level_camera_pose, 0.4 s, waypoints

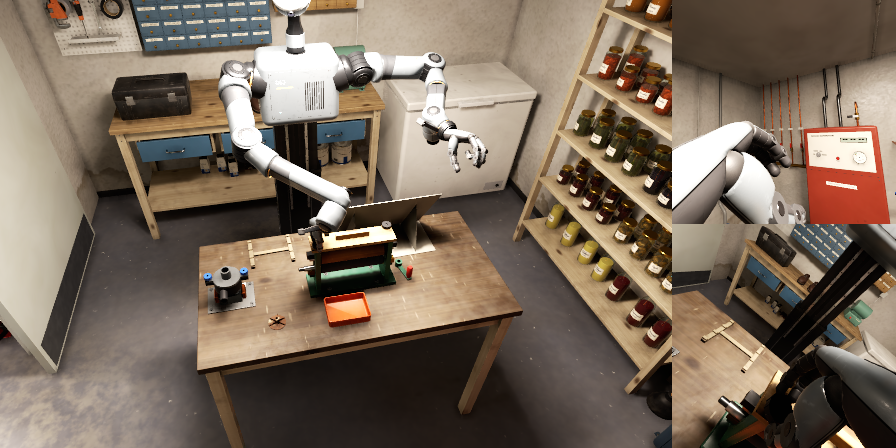R -52 1037 1071, 0 100 -1, -25 1 97, 35, tips 17 21 124, 26 72 124, 6 73 124, -13 40 66. L 397 738 1101, 5 58 -81, -72 58 37, 45, tips 17 -16 123, 26 -77 125, 6 -77 125, -13 -40 67. Base. Camera 1288, 1 66 75, 100 -1 0
R487759518500600499475501597035t500500500i500500500m500500500r500500500 L599685525505558419428558537045t500500500i500500500m500500500r500500500 B500500500

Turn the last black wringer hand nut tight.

R487759518500600499479501598025t499503500i500495500m500494500
